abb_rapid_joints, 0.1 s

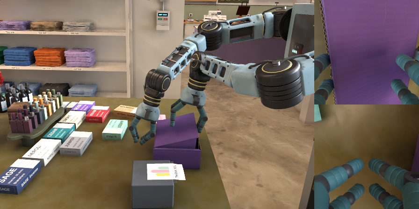R joints 81 16 -114 58 86 -48 -121, 626 -108 46, 29 8 -95, -94 20 -27, 5, tips 18 -11 131, 19 10 131, -19 11 131, -19 -11 131. L joints 69 5 -86 83 57 -85 -112, 472 -69 116, 22 -3 -98, 96 -16 22, 78, tips 18 44 132, 19 -51 130, -19 -51 131, -19 41 133. Torso joints 838. Base. Camera 679 800 512, -12 -93 -35, -99 12 2
T_ROB_R: MoveAbsJ [81.5,16.4,-113.7,58.4,86.2,-47.7,-121.1], vmax, fine, tool0;
T_ROB_R: g_MoveTo 4.9;
T_ROB_R: Set_thumb [18.5,-11.1,131.1];
T_ROB_R: Set_index [18.6,10.1,131.0];
T_ROB_R: Set_middle [-18.6,10.7,131.3];
T_ROB_R: Set_ring [-18.6,-10.8,131.0];
T_ROB_L: MoveAbsJ [68.8,4.5,-85.6,82.7,56.5,-85.2,-111.8], vmax, fine, tool0;
T_ROB_L: g_MoveTo 77.9;
T_ROB_L: Set_thumb [18.2,43.6,132.3];
T_ROB_L: Set_index [18.6,-50.5,130.5];
T_ROB_L: Set_middle [-18.6,-50.7,131.1];
T_ROB_L: Set_ring [-18.6,41.2,132.5];
Set_torso [837.9];
Set_base [0.0,0.0,0.0];

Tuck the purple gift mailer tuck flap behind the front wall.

T_ROB_R: MoveAbsJ [81.4,16.4,-113.8,58.4,86.2,-47.7,-121.0], vmax, fine, tool0;
T_ROB_R: g_MoveTo 5.5;
T_ROB_R: Set_thumb [18.5,-11.1,130.9];
T_ROB_R: Set_index [18.6,11.2,131.1];
T_ROB_R: Set_middle [-18.6,10.9,131.3];
T_ROB_R: Set_ring [-18.6,-10.8,130.7];
T_ROB_L: MoveAbsJ [68.9,6.0,-86.7,86.7,52.6,-84.1,-108.6], vmax, fine, tool0;
T_ROB_L: g_MoveTo 83.1;
T_ROB_L: Set_thumb [19.0,49.4,131.6];
T_ROB_L: Set_index [18.6,-50.3,131.5];
T_ROB_L: Set_middle [-18.6,-50.4,131.4];
T_ROB_L: Set_ring [-18.6,49.8,131.8];
Set_base [0.1,0.0,0.0];
